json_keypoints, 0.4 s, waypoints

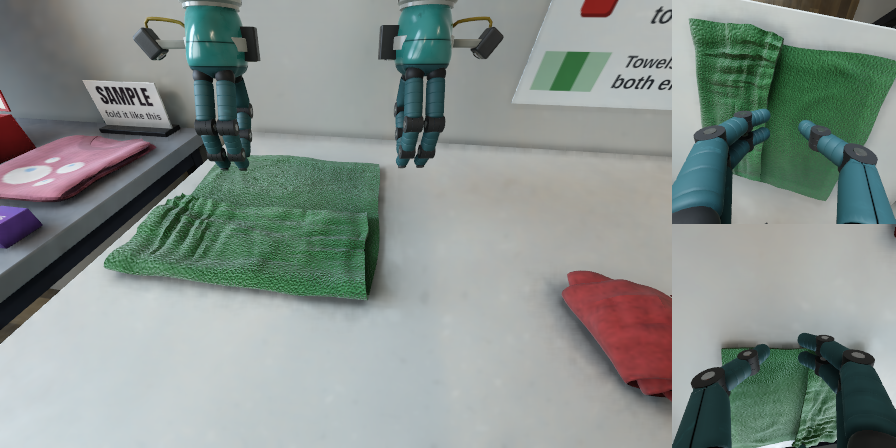R 528 -96 894, -17 0 -99, -99 -2 17, 31, tips 0 -24 145, 12 23 146, -12 23 146. L 524 126 894, -15 1 -99, 99 0 -15, 31, tips 0 25 145, 12 -23 147, -12 -23 147. Base. Head 0 40. Camera 195 -2 1048, 76 0 -65, 0 -100 0
{"right": {"points": [548.2, -95.9, 1012.6, 553.1, -95.8, 890.1, 503.3, -96.6, 898.5], "thumb": [0.0, -24.4, 145.0], "index": [11.5, 23.0, 146.3], "middle": [-11.5, 23.4, 146.4]}, "left": {"points": [542.2, 124.3, 1012.5, 549.2, 125.8, 890.1, 498.8, 125.6, 897.8], "thumb": [0.0, 24.9, 145.0], "index": [11.5, -23.0, 146.6], "middle": [-11.5, -23.2, 146.7]}, "base": [0.0, 0.0, 0.000], "head": [-0.001, 0.699]}

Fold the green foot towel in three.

{"right": {"points": [546.4, -94.2, 1013.6, 551.7, -94.2, 891.0, 501.6, -95.0, 899.4], "thumb": [0.0, -24.5, 145.0], "index": [11.5, 23.1, 146.2], "middle": [-11.5, 24.0, 146.3]}, "left": {"points": [540.4, 125.9, 1013.1, 547.5, 127.3, 890.6, 497.3, 127.1, 898.3], "thumb": [0.0, 25.0, 144.9], "index": [11.5, -23.2, 146.4], "middle": [-11.5, -23.1, 146.6]}, "base": [8.1, -8.1, 0.007]}
